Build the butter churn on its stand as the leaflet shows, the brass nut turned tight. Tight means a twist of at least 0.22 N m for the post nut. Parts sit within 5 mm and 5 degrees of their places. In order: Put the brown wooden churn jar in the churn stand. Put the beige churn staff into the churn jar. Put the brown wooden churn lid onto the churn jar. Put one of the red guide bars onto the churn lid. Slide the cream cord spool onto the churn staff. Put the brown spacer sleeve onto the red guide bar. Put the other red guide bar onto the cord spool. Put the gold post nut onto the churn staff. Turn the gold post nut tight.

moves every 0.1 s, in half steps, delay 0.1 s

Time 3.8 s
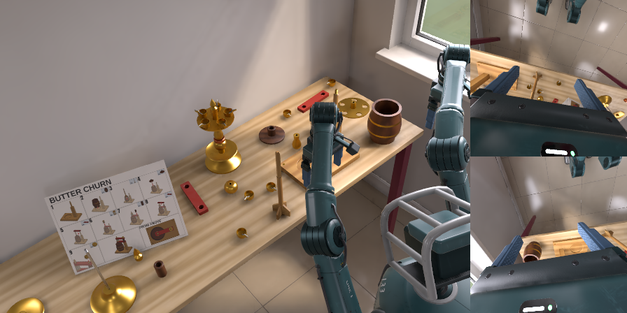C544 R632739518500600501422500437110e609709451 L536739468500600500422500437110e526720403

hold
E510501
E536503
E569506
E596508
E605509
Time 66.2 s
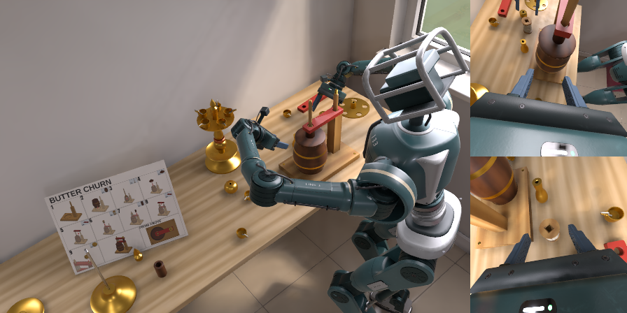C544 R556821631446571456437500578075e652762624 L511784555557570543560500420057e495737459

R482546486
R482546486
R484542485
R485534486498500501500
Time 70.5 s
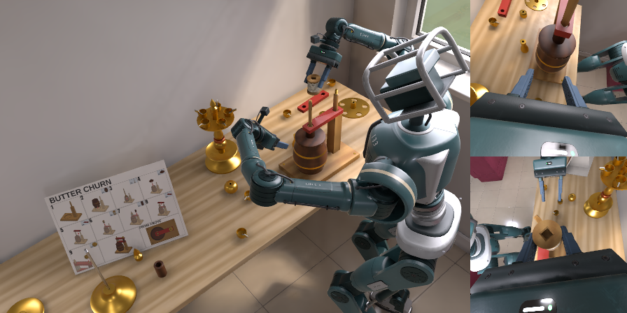C544 R542747584456572446423500563045e630748628 L511784555557570542560500420057e495737459

R480482425498496501500
R489498454
R496500481
R499500496
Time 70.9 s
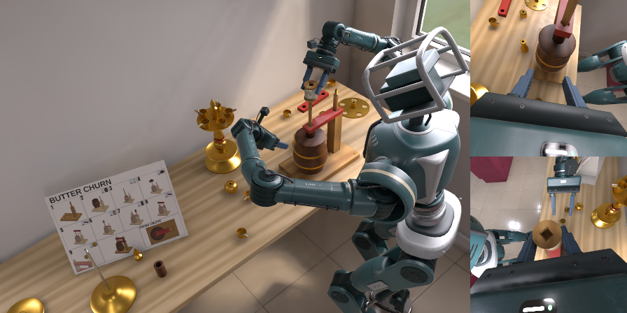C544 R538743570457571445421500562045e619745627 L511784555557570542560500420057e495737459

hold
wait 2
R498510504
R498522504499500498500
R498526504
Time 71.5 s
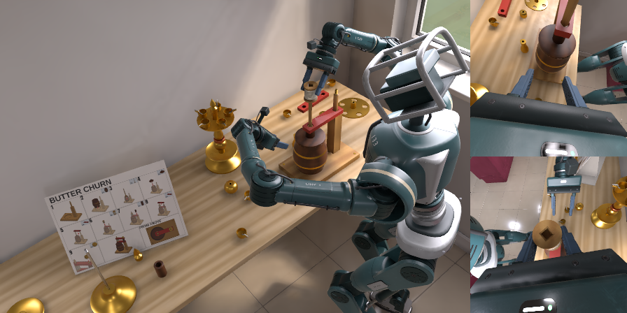C544 R538745570457571444421500562045e619746627 L511784555557570542560500420057e495737459

R500526503
R500526500
R500532500
R500542500
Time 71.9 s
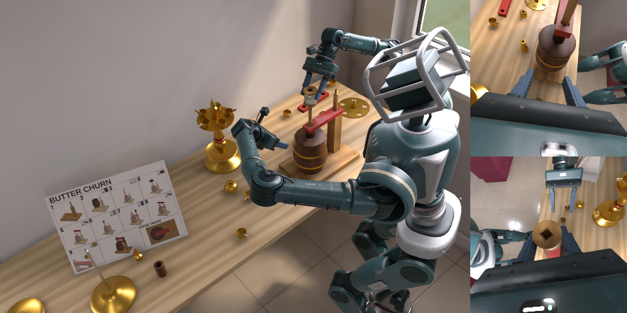C544 R538750571457571444421501562045e621748628 L511784555557570542560500420057e495737459

R500554500
R500560500
R500562500
R500560500
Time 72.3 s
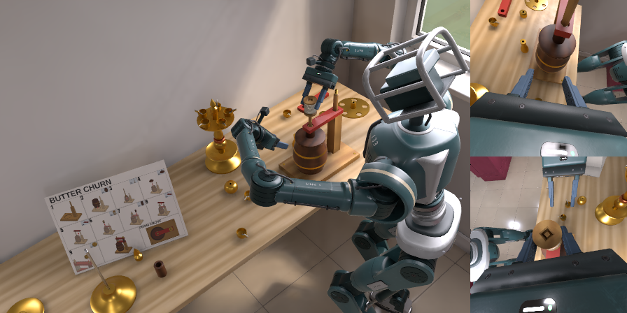C544 R538760571457571444421501562045e624753628 L511784555557570542560500420057e495737459

R500556500
R500544500
R501530502e513502501
R501522502
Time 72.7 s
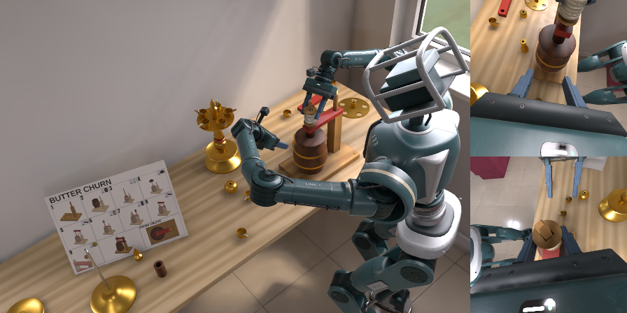C544 R538772571457571444421501561045e627757628 L511784555557570542560500420057e495737459

R500518500
R500512500
R500504500
hold
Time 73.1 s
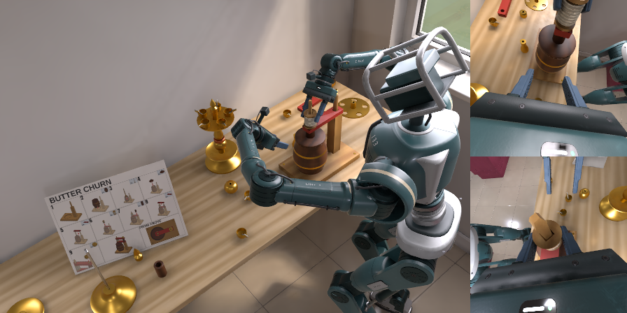C544 R538775571457571444421501562045e629757628 L511784555557570542560500420057e495737459

hold
R500502500500500500519 L500500500500500500504
hold
hold
hold
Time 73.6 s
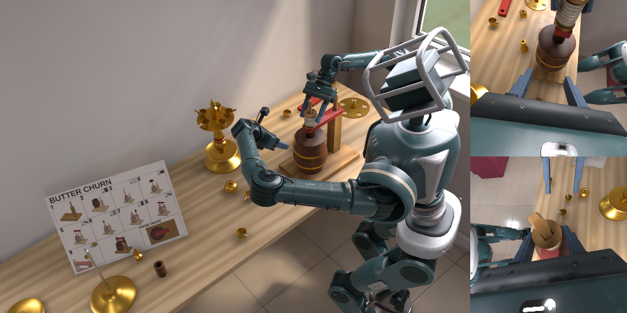C544 R538775571457571444421501562058e629757628 L511784555557570542560500420061e495737459

hold
hold
R504486509 L491504487500494500500
R515462527 L473510463500486500500
R511452556500496500500 L452516434500474500500
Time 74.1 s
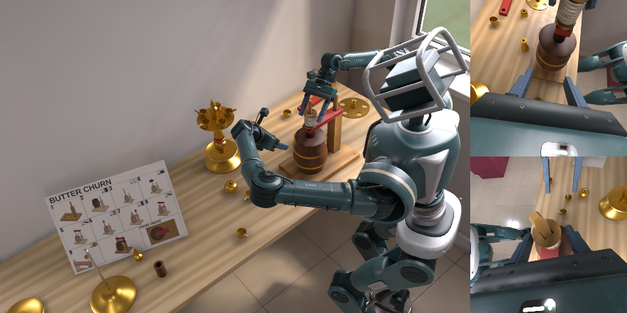C544 R539773572457571444421501562064e629757628 L510784553556570544562500421061e495737458

R495460588502490499500 L437520414500464500500
R484482611500486500500 L427524404500456500500
R486506619500482500500 L423526402500450500500e526504379
R505530618500480500500 L422524404500446500500e534500388
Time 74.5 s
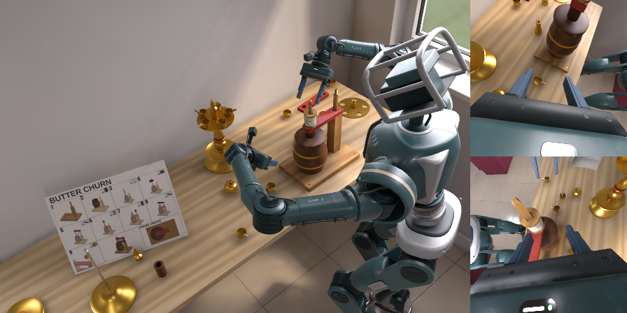C544 R538767591461571441417501556064e629755628 L496789536542570557581500441061e496739437

R524548611502478499500 L419524406500442500500
R541558606502480499500 L413526408497440500500
R549562601500480500500 L409526410497438500500
R551558589500484500500 L409528413500438500500
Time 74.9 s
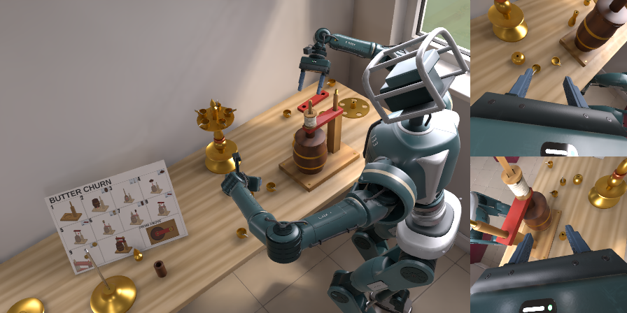C544 R544776614470571436410501543064e629758628 L478794516515571569598500479061e504740415

R542548571502488499500 L409528416500438500500
R527532547 L405526418498440501500
R513518521502498499500 L404526419498440501500
R504506505 L401526419498438501500
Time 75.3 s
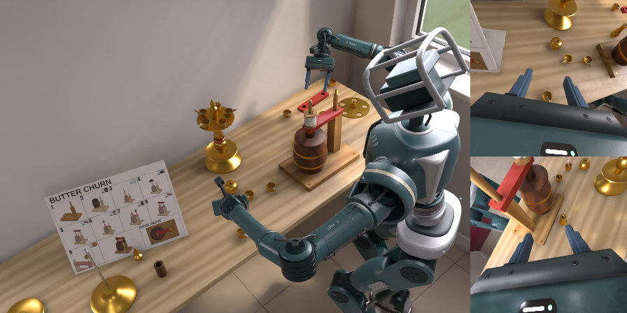C544 R551784626475571434407501536064e630760627 L462799501488571570598500518061e511743403

L400528417500438500500e509510488
L397528417500438500500e502510496
L396528415500440500500e495510504
L394526416498442501500e485508516
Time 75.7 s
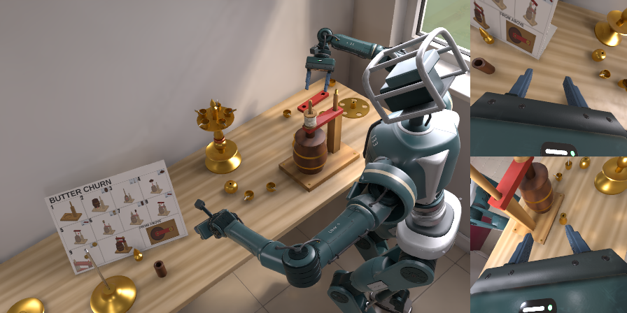C544 R552785627475571434407501536064e630760627 L438805482456571555578500563061e513745401

L395528418498444501500
L398532418500448500500
L398534421500454500500
L411540439498464501500
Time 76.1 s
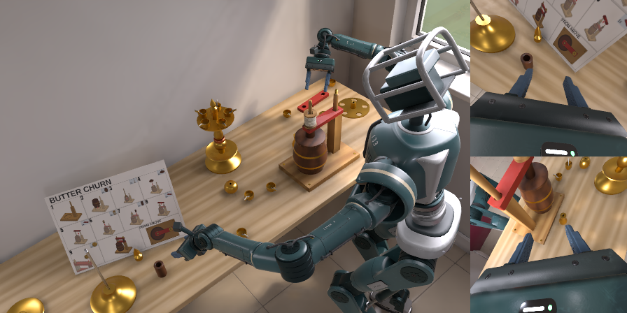C544 R552785627475571434407501536064e630760627 L417811465438571535549500587061e510746405

L433548470498478501500
L460542492498488501500
L481522501
hold
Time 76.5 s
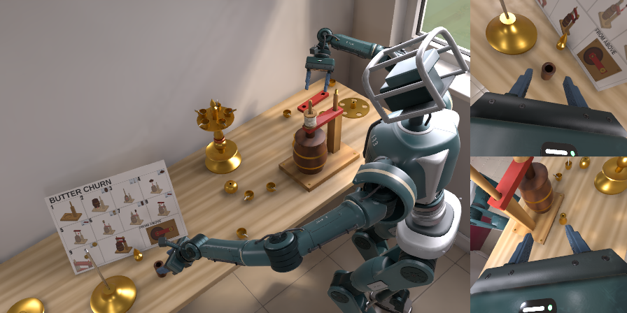C544 R552785627475571434407501536064e630759627 L404820459434571525536501593061e503750415

hold
L501502502
hold
hold
hold
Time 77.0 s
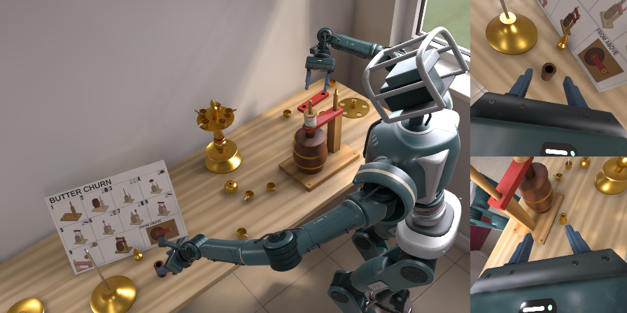C544 R552785627475571434407501536064e630759627 L404820459434571525535501593061e503751416

L486516505502500499500
L473534510
L468548514
L469548512
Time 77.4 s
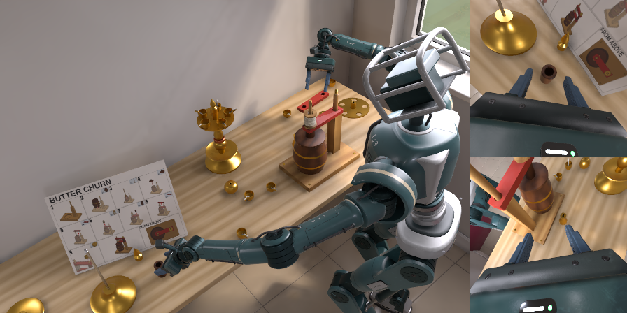C544 R552785627475571434407501536064e630759627 L401825460434571525536500593061e501753420

L473544510
L478538507
L487524502
hold
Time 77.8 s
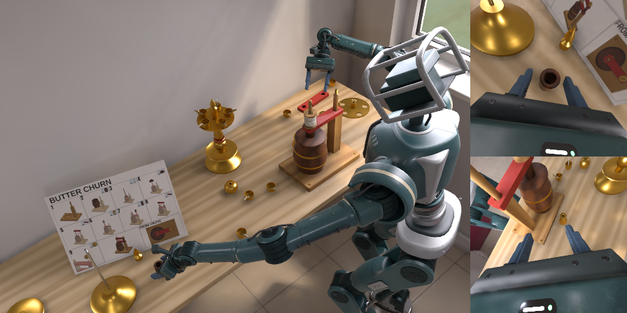C544 R552785627475571434407501536064e630759627 L396833462434571525536499593061e498763429

hold
hold
L500500500
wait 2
L500500500500500500460
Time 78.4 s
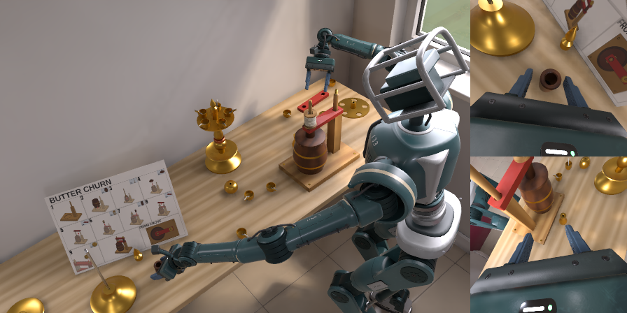C544 R552785627475571434407501536064e630759627 L396834462434571525536500593061e498765431

L500500500500500500460
L500500500500500500460
L500500500500500500460
L500500500500500500460
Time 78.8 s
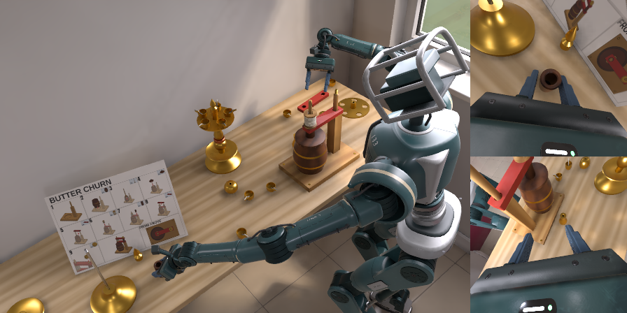C544 R552785627475571434407501536064e630759627 L396834462434571525536500593036e498765431

hold
L500496500
L500476500
L500456500
